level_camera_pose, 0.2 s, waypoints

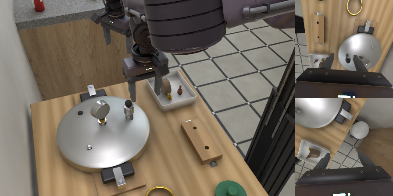R -106 607 894, 0 100 -1, -81 1 59, 90. L -7 561 590, -1 100 0, -93 -1 -37, 62. Base. Camera 779, 0 70 71, 100 0 0
R473652473500600499419501559090 L498640398499600500407499463062 B500500500

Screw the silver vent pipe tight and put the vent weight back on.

L504636392500600500407500463062
